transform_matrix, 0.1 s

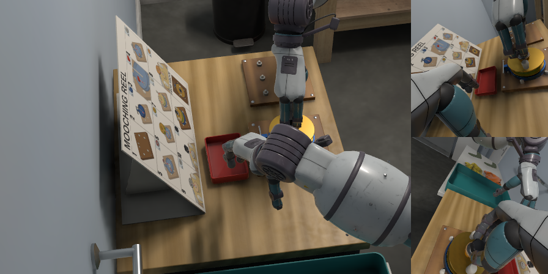R 603 360 118, 0 0 -100, -12 99 0, 23, tips 22 36 153, 34 80 154, 10 79 154. L 633 565 121, 0 0 -100, -78 63 0, 119, tips 21 14 152, 30 -129 154, 5 -130 154. Camera 399 1415 1311, 24 -60 -76, -95 -30 -6
right matrix: -0.993 -0.121 0.001 0.603 -0.121 0.993 -0.005 0.360 0.000 -0.005 -1.000 0.118; gripper: 0.023; thumb: 0.022 0.036 0.153; index: 0.034 0.080 0.154; middle: 0.010 0.079 0.154
left matrix: -0.626 -0.780 0.000 0.633 -0.780 0.626 0.000 0.565 0.000 0.000 -1.000 0.121; gripper: 0.119; thumb: 0.021 0.014 0.152; index: 0.030 -0.129 0.154; middle: 0.005 -0.130 0.154

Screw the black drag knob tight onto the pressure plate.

right matrix: -0.981 0.192 0.003 0.603 0.192 0.981 -0.004 0.359 -0.004 -0.003 -1.000 0.118; gripper: 0.008; thumb: 0.024 0.053 0.148; index: 0.033 0.073 0.152; middle: 0.009 0.069 0.150
left matrix: -0.626 -0.780 0.000 0.633 -0.780 0.626 0.000 0.565 0.000 0.000 -1.000 0.122; thumb: 0.022 0.015 0.152; index: 0.030 -0.129 0.153
